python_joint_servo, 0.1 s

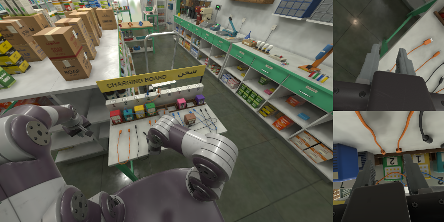R joints -36 10 80 80 -130 48 -15, 458 -57 55, 81 -11 -58, 8 99 -8, 50. L joints 15 0 36 93 -11 34 27, 460 323 233, 26 18 -95, 56 -83 -1, 31. Torso joints 701. Base. Camera 17 -21 775, 64 -19 -74, -29 -96 0
right.servo_j([-0.626, 0.178, 1.396, 1.394, -2.273, 0.836, -0.266])
right.gripper.move(0.050)
left.servo_j([0.265, 0.004, 0.630, 1.622, -0.196, 0.590, 0.472])
left.gripper.move(0.031)
torso.move(0.701)
base.move(0.000, 0.000, 0.000)

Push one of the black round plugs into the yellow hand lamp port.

right.servo_j([-0.585, 0.204, 1.476, 1.273, -2.647, 0.851, -0.134])
